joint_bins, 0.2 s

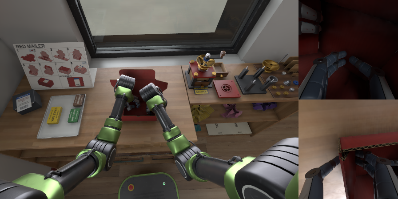R joints -22 11 93 -31 -113 -71, 510 -83 25, 9 17 -98, 8 98 17, 31, tips 0 -24 144, 12 24 146, -12 24 146. L joints -18 21 78 -16 -107 -66, 573 34 20, 7 -39 -92, -15 91 -40, 6, tips 0 11 143, 12 -13 147, -12 -13 147. Torso joints 627. Base. Camera 98 -9 819, 54 -5 -84, -10 -99 0

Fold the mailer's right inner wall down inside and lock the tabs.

129 130 124 127 126 127 26 128 130 127 128 127 127 128 128 128 128 128 128 128 128 128 87 128 128 128 128 128 128 128 128 128 128 128 128 128
